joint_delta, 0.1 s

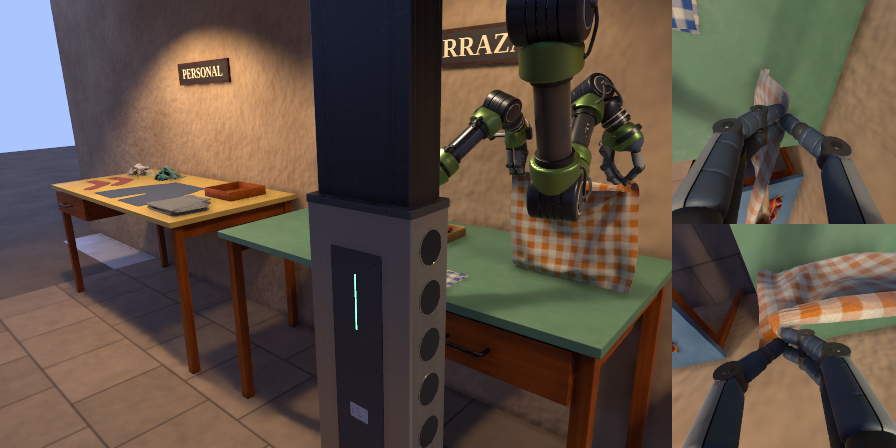R joints -8 17 114 -46 -115 -94, 575 -235 1107, 34 0 -94, 13 99 5, 0, tips 0 -6 145, 12 5 147, -12 5 147. L joints -29 11 117 -28 -74 -154, 581 31 1107, 35 0 -94, 94 5 35, 0, tips 0 4 146, 12 -7 147, -12 -7 147. Torso joints 730. Base. Camera -810 -576 1355, 69 67 -26, 69 -72 -4

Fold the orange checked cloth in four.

R494434535506511521500t500520489i500483492m500483492 L477438525480514533500t500480489i500515493m500515492 B500500500
